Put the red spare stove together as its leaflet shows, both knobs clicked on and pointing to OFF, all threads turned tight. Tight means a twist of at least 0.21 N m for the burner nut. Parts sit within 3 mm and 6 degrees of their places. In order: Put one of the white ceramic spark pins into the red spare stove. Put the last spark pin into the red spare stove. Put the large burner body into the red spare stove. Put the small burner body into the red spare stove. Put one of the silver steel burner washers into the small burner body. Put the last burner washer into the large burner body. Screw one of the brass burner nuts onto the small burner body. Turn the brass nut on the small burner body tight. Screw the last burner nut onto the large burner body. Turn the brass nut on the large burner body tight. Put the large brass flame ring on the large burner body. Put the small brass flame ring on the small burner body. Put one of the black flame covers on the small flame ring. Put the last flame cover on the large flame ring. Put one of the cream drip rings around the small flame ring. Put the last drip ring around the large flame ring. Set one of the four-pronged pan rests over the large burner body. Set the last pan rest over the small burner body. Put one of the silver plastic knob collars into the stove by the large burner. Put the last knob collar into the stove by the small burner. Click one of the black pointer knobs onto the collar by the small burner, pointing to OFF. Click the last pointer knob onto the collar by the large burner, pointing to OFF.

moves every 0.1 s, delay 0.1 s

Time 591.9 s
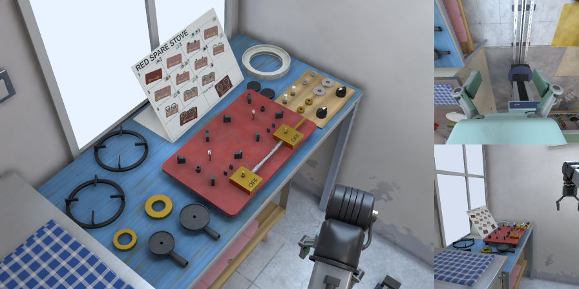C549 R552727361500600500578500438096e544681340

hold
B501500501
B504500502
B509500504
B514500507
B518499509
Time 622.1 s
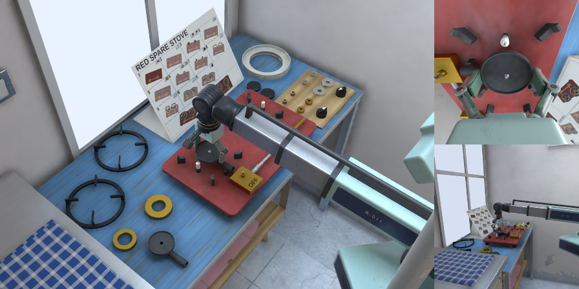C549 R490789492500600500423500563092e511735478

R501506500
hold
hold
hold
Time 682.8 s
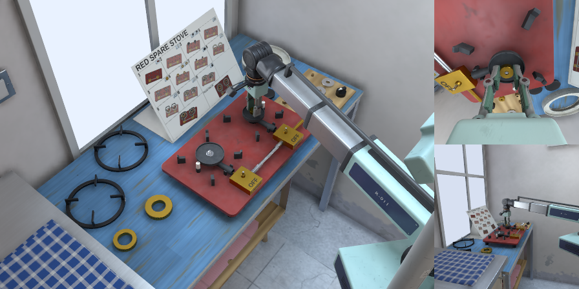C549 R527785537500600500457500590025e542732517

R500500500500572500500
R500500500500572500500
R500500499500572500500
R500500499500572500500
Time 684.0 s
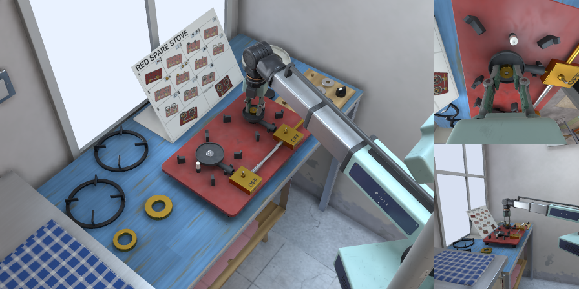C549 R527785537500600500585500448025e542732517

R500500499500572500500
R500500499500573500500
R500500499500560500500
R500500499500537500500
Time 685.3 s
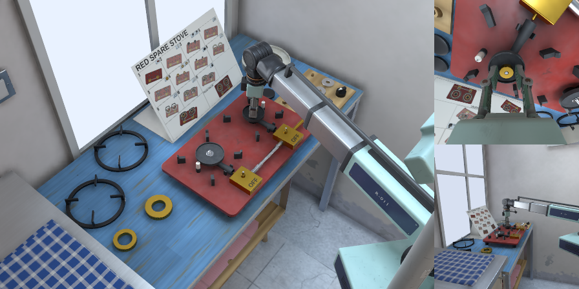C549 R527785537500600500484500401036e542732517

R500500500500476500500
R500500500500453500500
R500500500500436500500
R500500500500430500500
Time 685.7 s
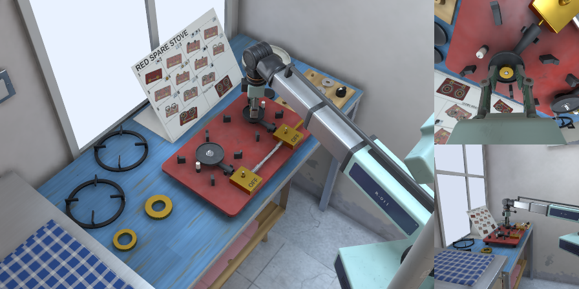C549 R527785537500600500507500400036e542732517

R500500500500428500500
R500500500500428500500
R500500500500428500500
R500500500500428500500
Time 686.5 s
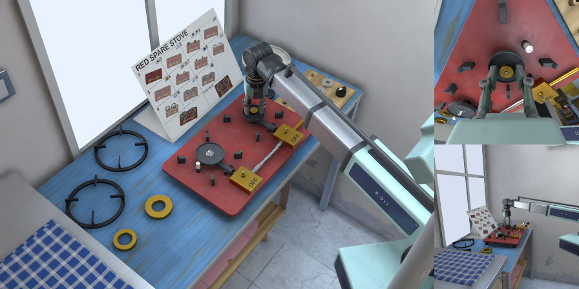C549 R527785537500600500598500519036e542732517

R500500500500428500500
R500500500500428500500
R500500500500427500500
R500500500500427500500
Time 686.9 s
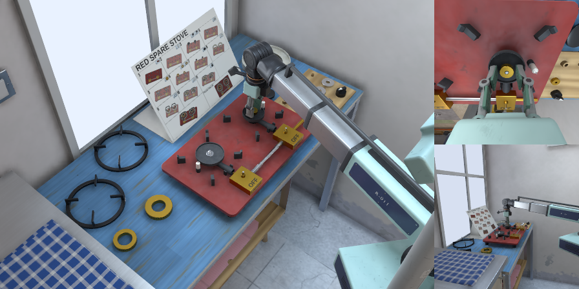C549 R527785537500600500550500587036e542732517

R500500500500428500500
R500500500500428500500
R500500500500428500500
R500500500500428500500
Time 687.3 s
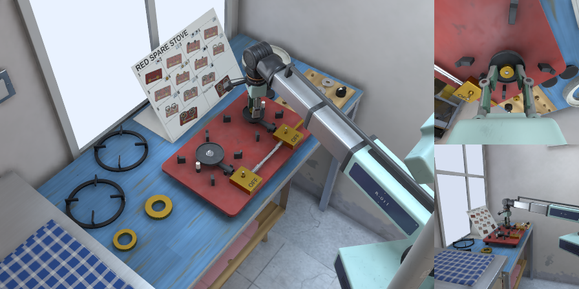C549 R527785537500600500467500594036e542732517

R500500500500428500500
R500500500500432500500
R500500500500451500500
R500500500500474500464
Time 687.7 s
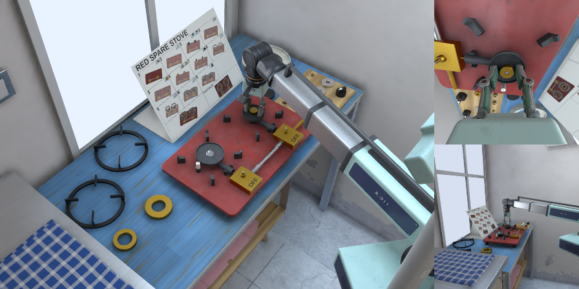C549 R527785537500600500412500547036e542732517

hold
hold
hold
hold
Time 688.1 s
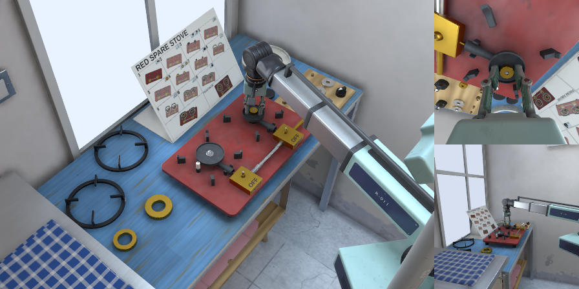C549 R527785537500600500401500516025e542732517

hold
R500500500500504500500
R500500500500524500500
R500500500501547500500
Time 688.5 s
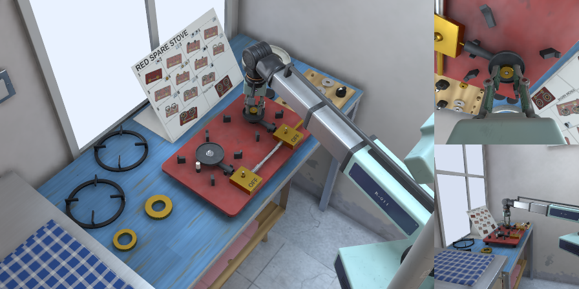C549 R527785537501600500402501518025e542732517

R500500500501564500500
R500500500501570500500
R500500500500572500500
R500500500500573500500
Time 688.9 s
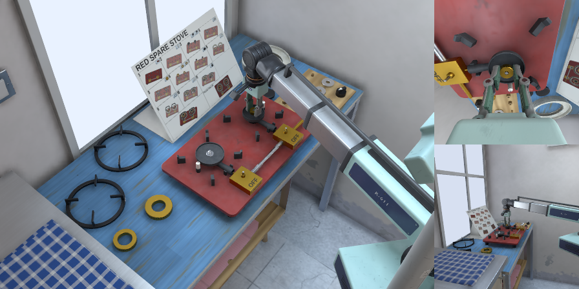C549 R527785537500600500431500572025e542732517

R501500500500573500500
R501500500500573500500
R501500500500573500500
R500500499500573500500
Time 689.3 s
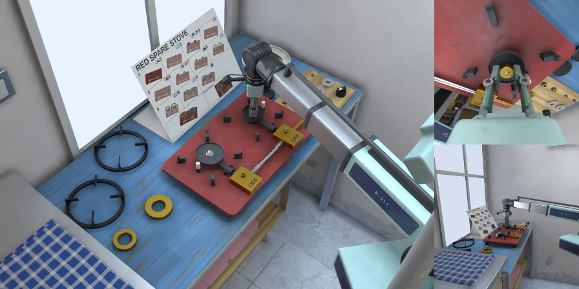C549 R527785537500600500510500600025e542732517

R500500499501573500500
R500500499501573500500
R501500499500573500500
R500500499500573500500
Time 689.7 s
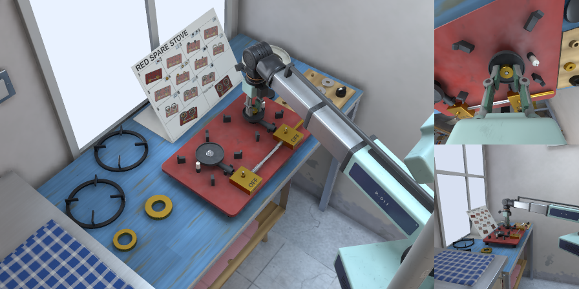C549 R527785537500600500582500557025e542732517

R500500499500572500500
R500500499500572500500
R500500499500573500500
R500500499500573500500
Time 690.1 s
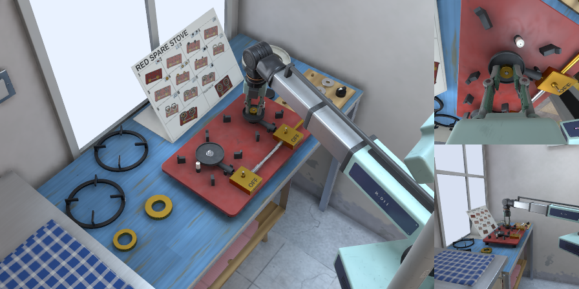C549 R527785537500600500594500465025e542732517

R500500499500573500500
R500500499500573500500
R500500499500573500500
R500500499500569500500
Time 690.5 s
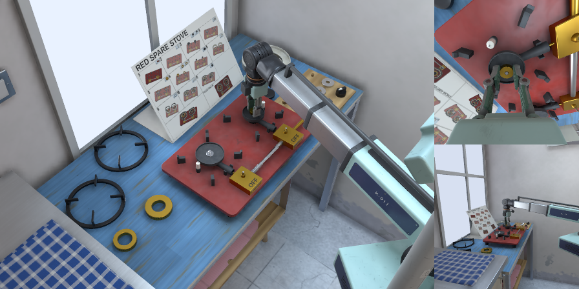C549 R527785537500600500534500406025e542732517

R500500499500549500500
R500500500500526500500
hold
hold
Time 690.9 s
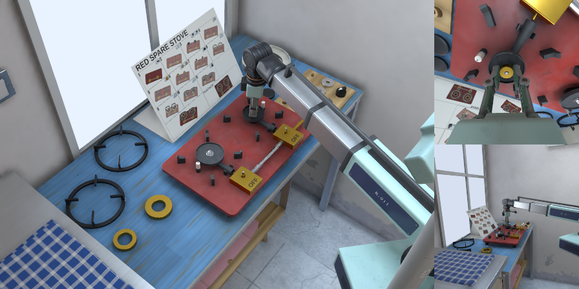C549 R527785537500600500483500401025e542732517

hold
hold
R500500499500502500511
hold
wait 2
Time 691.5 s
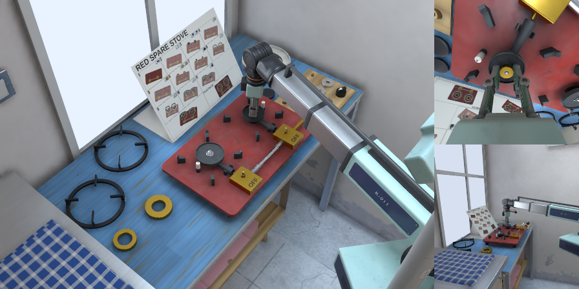C549 R527785537500600500481500402030e542732517

R500500501500500500500
hold
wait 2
R501490500500498500500
R504481502500493500500
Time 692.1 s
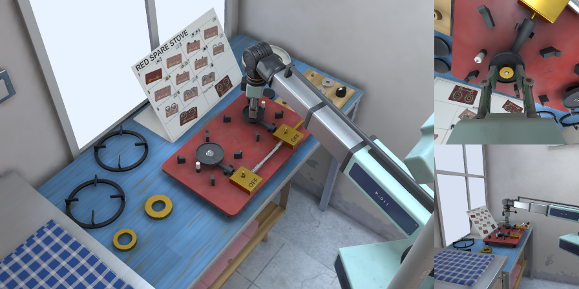C549 R528785537500600500481500402036e542732517

R513479506500481500500
R522484510500468500500
R529491513500458500500
R532495514500454500503
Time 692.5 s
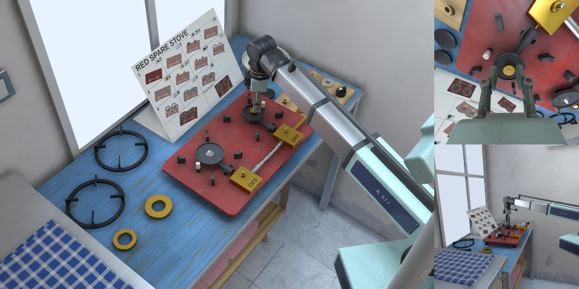C549 R531780539500600500499500400036e545727519

R533498514500453500500
R533499514500452500500
R533500514500452500500
R532500514500452500500
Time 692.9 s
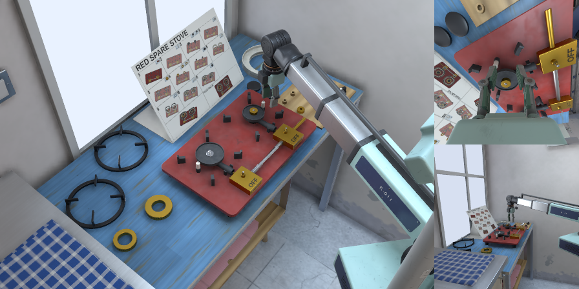C549 R542778544500600500552500415039e555726522

R533500515500452499500
R532500515500452499500
R533500515500452499500
R533501514500452500503
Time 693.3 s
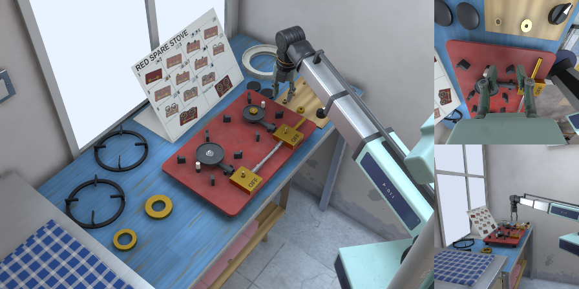C549 R554778549500600500590500456039e565726527

R533503514500452500500
R532508514500453500500
R529519513500457500500
R526530512500462500500
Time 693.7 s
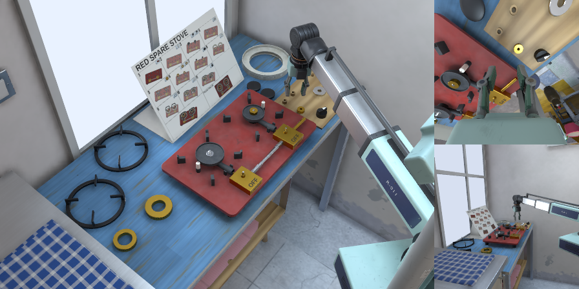C549 R565779553500600500599500512042e575727531

R518534508500473500500
R510531504500485500500
R504520501501494500500
R501510500
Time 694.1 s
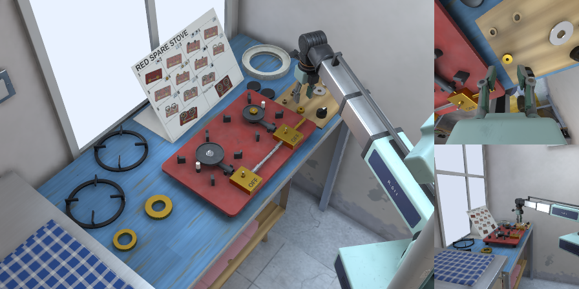C549 R572790556500600499589501546042e581736534

hold
hold
hold
R499508500
R499515500
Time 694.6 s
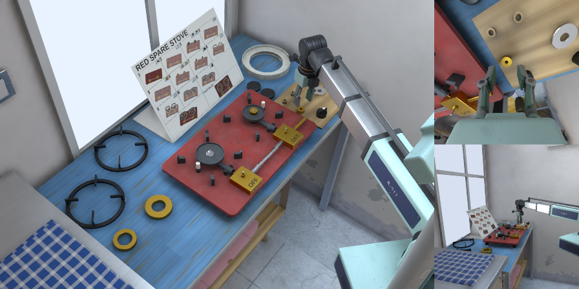C549 R572792556500600500588500547042e581738533

R500522500
R500523500
R500521500
R500518500
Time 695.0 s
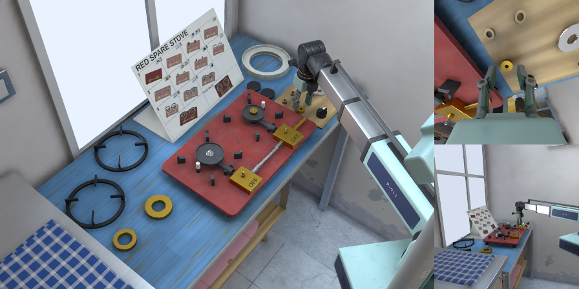C549 R572798557500600500588500547042e581743533

R500511500
R500505500
hold
R500500500500500500460
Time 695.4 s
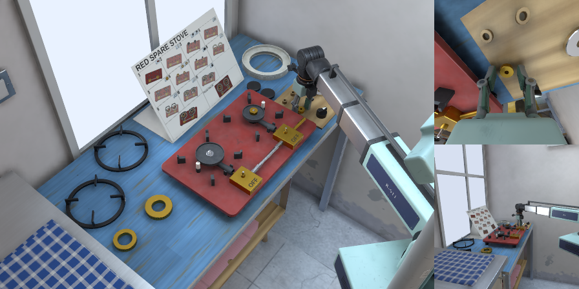C549 R572803557500600500588500547042e581747533

R500500500500500499460
R500500500500500499460
hold
hold
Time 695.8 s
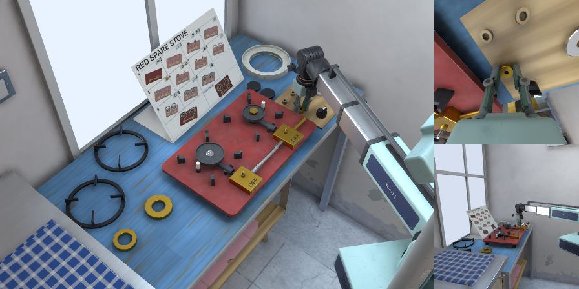C549 R572803557500600500588500547025e581747533

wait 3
R500490500
R499479500500499500500
R497462498500497500500
R494451495500493500500
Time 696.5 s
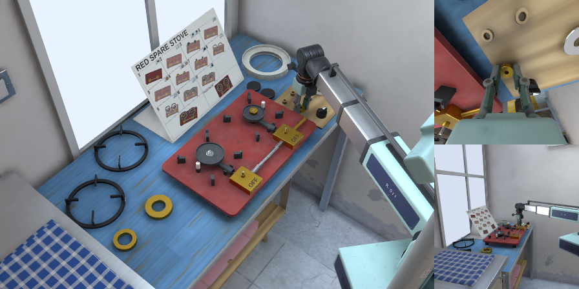C549 R572800557500600500588499547025e581745533

R488445490500486500500
R481445484499479500500
R472452477499469500500
R465460471499462500500
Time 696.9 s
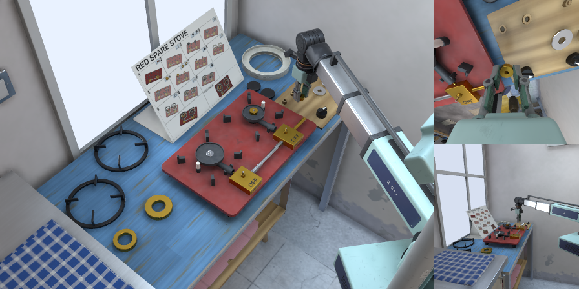C549 R568783554500600500581499559025e578730531

R460472467500457500500
R458481466500455500500
R457490466500453500500
R457496466499453500500
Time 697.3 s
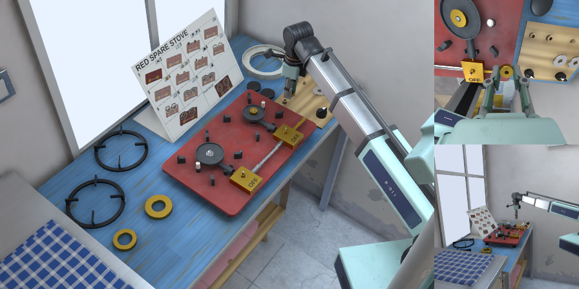C549 R556771543501600500544499590025e566720521

R457499465499453501500
R457500465499453501500
R457500465500453501500
R457500466500453500500
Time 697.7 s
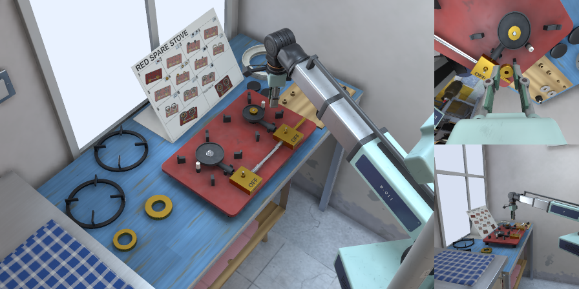C549 R541770532500600500489500599025e554719511

R457500466500453500500
R457499466500453500500
R457500465499453500500
R457500465499454500500
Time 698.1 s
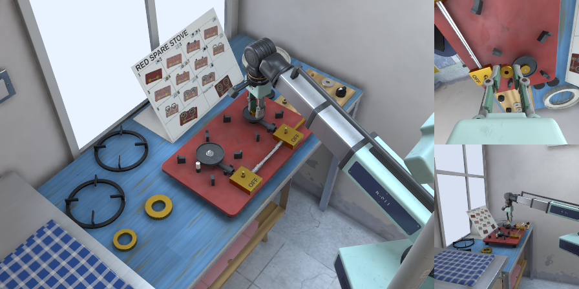C549 R526770520501600500438500578025e541719501

R458500465499454500500
R458500466500454501500
R458500466500454501500
R459501467500455501500
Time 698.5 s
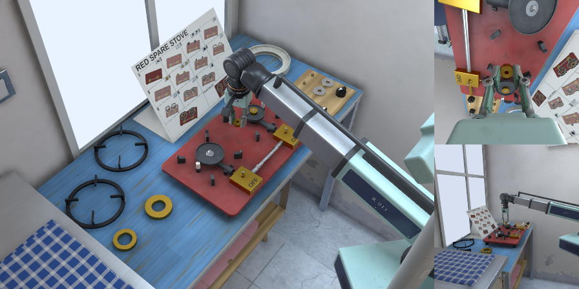C549 R511770508501600500406501534025e528719491

R460502467499456500500
R462504469499458500500
R468505474499465500500
R476507481500474500500
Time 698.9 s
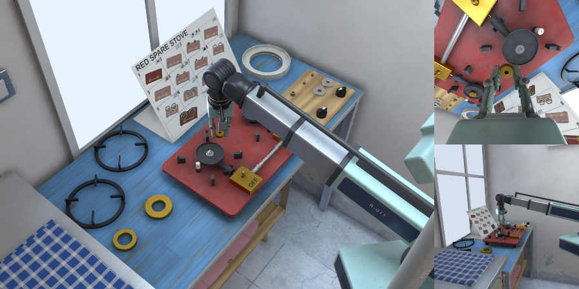C549 R497771497501600500402501482025e516719482

R486505489500485501500
R494503495500493501500
hold
hold
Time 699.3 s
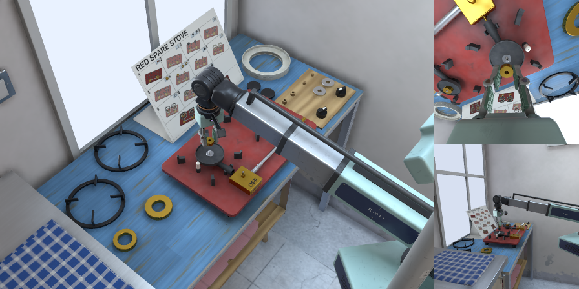C549 R490773492500600500409500459025e510721478

hold
R500508500
R500517501
R500523501
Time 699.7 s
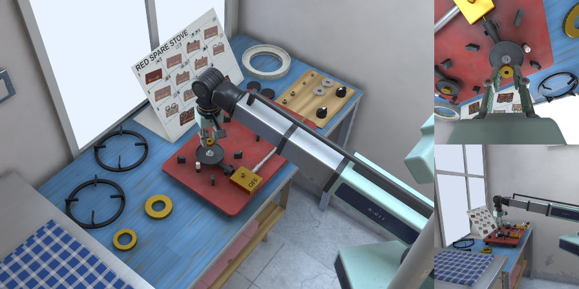C549 R490773492500600500409500459025e510721478

R500523501
R500519500
R500513500
R500510500
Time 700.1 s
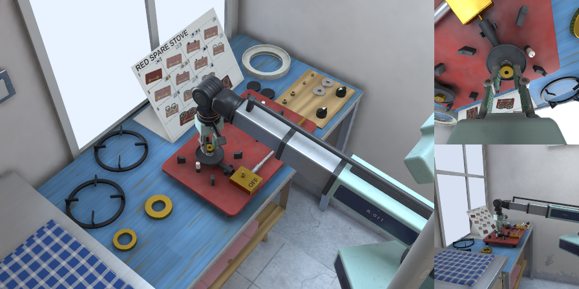C549 R490782492500600500409500459025e511728478

R500509500
hold
hold
hold
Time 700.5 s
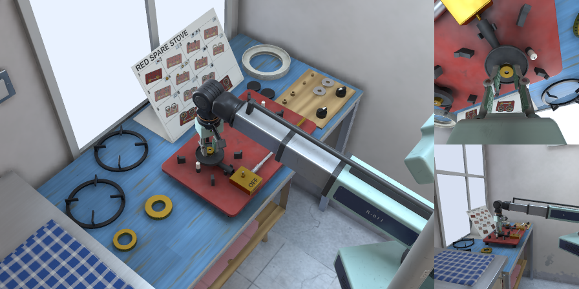C549 R490784492500600500409500459025e511731478

R500502500500523500500
R500502500500547500500
R500501500500565500500
R500501500500570500500
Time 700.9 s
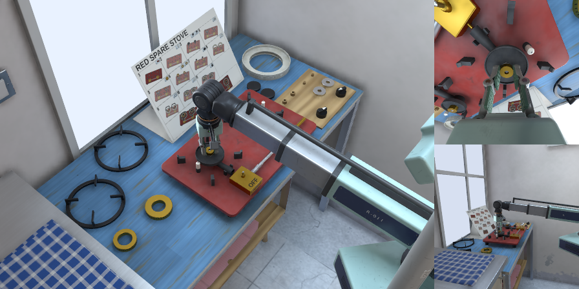C549 R490784492500600500401500489025e511731478

R500501500500571500500
R500501500500572500500
R500501500500572500500
R500501500500572500500
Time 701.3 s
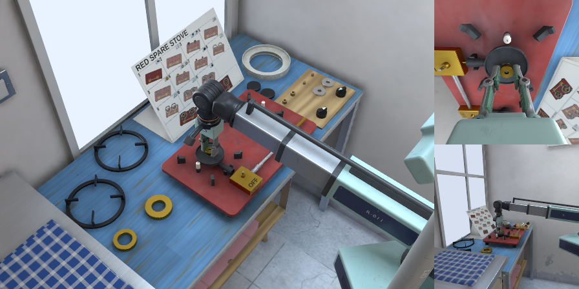C549 R490784492500600500425500567025e511731478

R500501500500572500500
R500501500500572500500
R500501500500572500500
R500501500500572500500
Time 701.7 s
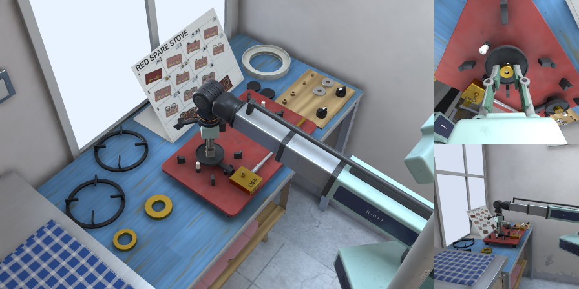C549 R490784492500600500500500600025e511731478

R500501500500572500500
R500501500500572500500
R500501500500572500500
R500501500500572500500
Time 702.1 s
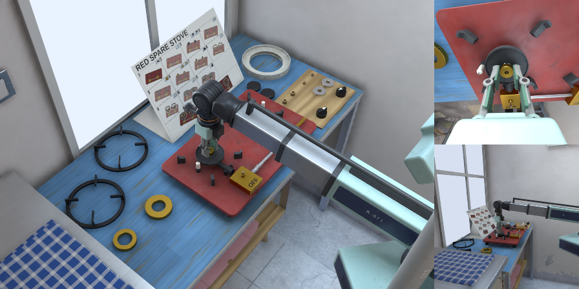C549 R490784492500600500575500566025e511731478

R500501500500572500500
R500501500500572500500
R500501500500572500500
R500501500500572500500
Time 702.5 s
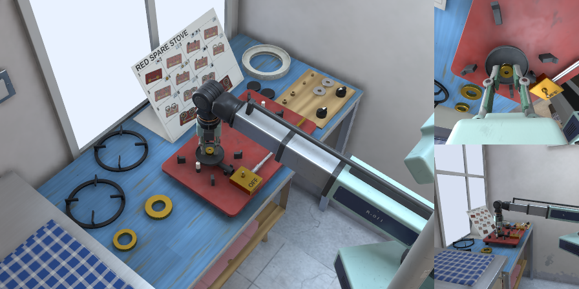C549 R490784492500600500600500498025e510731478

R500501500500572500500
R500501500500572500500
R500501500500572500500
R500501500500572500500
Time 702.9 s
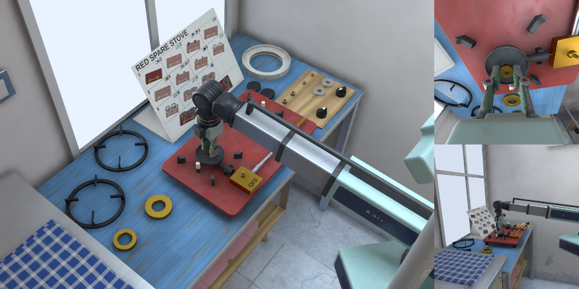C549 R490784492500600500557500418025e510731478

R500501500500572500500
R500501500500568500500
R500500500500549500500
hold
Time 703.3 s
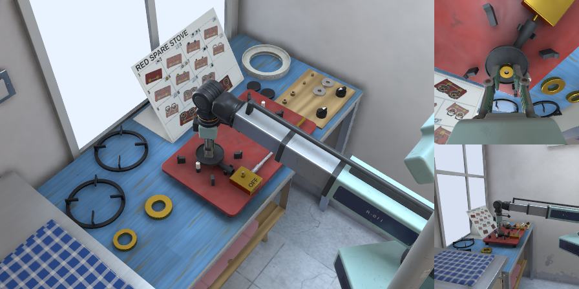C549 R490784492500600500479500402025e510731478

hold
hold
hold
R500501500500500500511
hold
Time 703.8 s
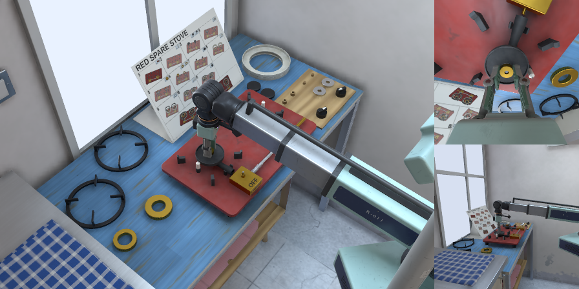C549 R490784492500600500465500406025e510731478

hold
hold
hold
hold
R500500500500497500500
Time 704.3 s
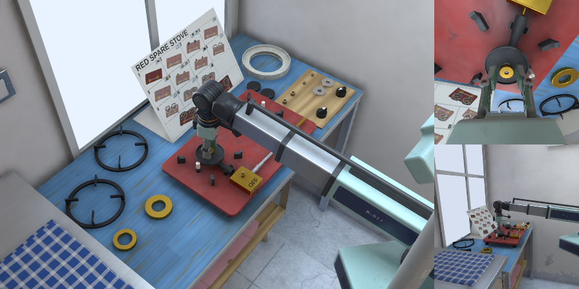C549 R490785492500600500465500406036e510731478

R500499500500477500500
R500500500500454500500
R500500500500437500500
R500500500500431500500
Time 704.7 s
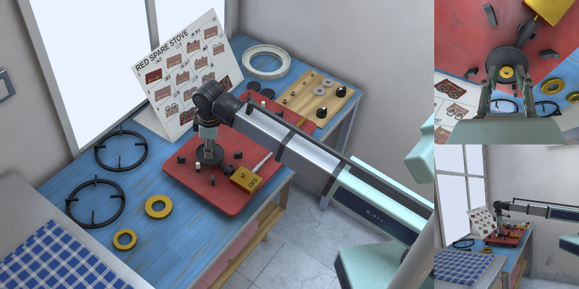C549 R490784492500600500497500400036e510731478

R500500500500430500500
R500500500500429500500
R500500500500429500500
R500500500500429500500
